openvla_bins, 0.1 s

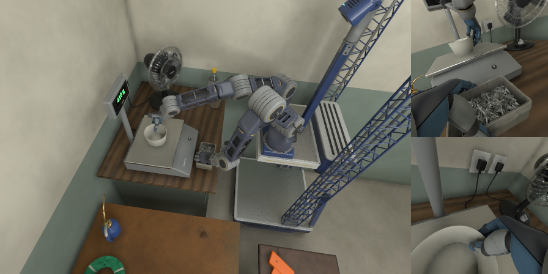R -264 -45 1184, -30 83 47, -39 -55 74, 0, tips 13 34 105, 18 47 105, 4 45 106, -10 40 102. L 4 97 1186, 2 9 100, 99 12 -4, 81, tips 0 8 102, 17 -90 104, 2 -85 106, -13 -95 100. Camera 1946, 5 -62 -78

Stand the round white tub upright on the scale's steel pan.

128 128 128 128 128 128 17 128 126 128 128 130 128 128 130 128 128 130 128 128 128 128 128 128 128 215 128 128 128 128 128 128 128 128 128 128 128 128
